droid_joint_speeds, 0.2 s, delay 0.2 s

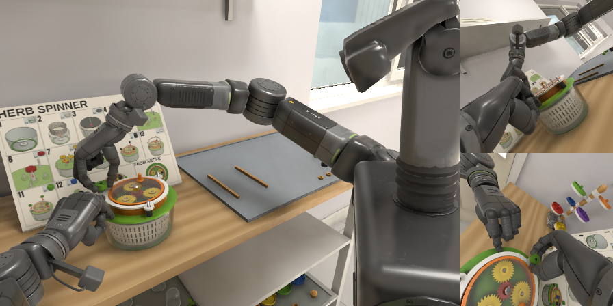R joints 120 25 -98 70 106 -60 0, 641 -65 131, -1 0 -100, 71 70 0, 15, tips 13 31 124, 23 60 125, 5 61 125, -10 43 56, -22 42 51. L joints 103 38 -102 85 13 33 75, 578 -8 96, 15 -75 -64, -12 63 -77, 0, tips 21 -44 80, 17 -51 125, 6 -44 74, -10 -40 66, -22 -39 60. Torso joints 175. Base. Camera 182 385 467, 30 -86 -40, -94 -34 2

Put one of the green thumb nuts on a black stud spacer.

[0.36, -0.49, -0.53, 0.04, -0.48, -0.57, 2.34, 0.99, 0.000, 0.000, 0.000, 0.000, 0.000, 0.000, 0.000, 0.000, 0.000, 0.000, 0.000, 0.000, 0.000, 0.000, 0.000, -0.02, -0.01, 0.00, -0.02, 0.00, 0.01, -0.01, 1.00, 0.000, 0.000, 0.000, 0.000, 0.000, 0.000, 0.000, 0.000, 0.000, 0.000, 0.000, 0.000, 0.000, 0.000, 0.000, 0.005, 0.000, 0.000, 0.00]
